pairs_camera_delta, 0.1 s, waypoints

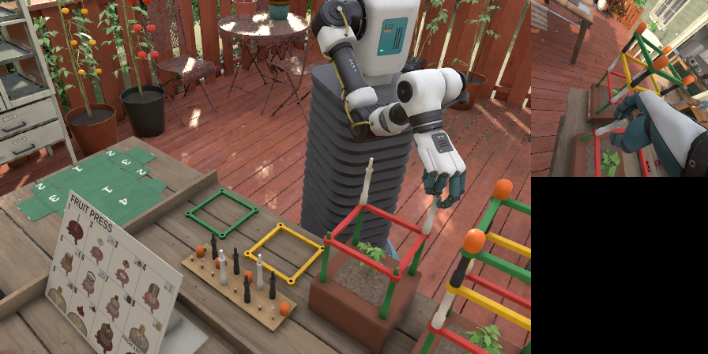R 357 38 818, 1 82 57, 35 53 -77, 27, tips 15 26 124, 24 68 125, 6 68 125, -10 40 62, -22 39 57. Base. Camera 869, 0 -81 -59

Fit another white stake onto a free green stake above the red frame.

position x=-6 y=-38 z=-28 rotation rx=-0.1 ry=+0.0 rz=-0.1 grip=+1 thumb thumb_x=+0 thumb_y=+0 thumb_z=+0 index index_x=+0 index_y=+0 index_z=+0 middle middle_x=+0 middle_y=+0 middle_z=+0 ring ring_x=+0 ring_y=+0 ring_z=+2 little little_x=+1 little_y=+0 little_z=+2 | base forward=+0 left=+0 turn_left=+0.0
